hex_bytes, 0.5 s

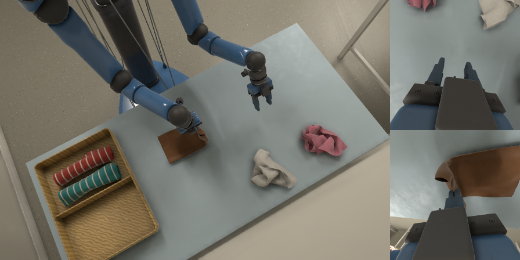R -54 1217 410, 22 97 12, -86 25 -45, 3. L 245 1216 514, 24 86 -44, -88 0 -48, 50. Base. Camera 1318, -4 95 31, 100 4 0

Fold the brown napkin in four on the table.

8098E577C8AD801827FFF800800800800800800786800800800
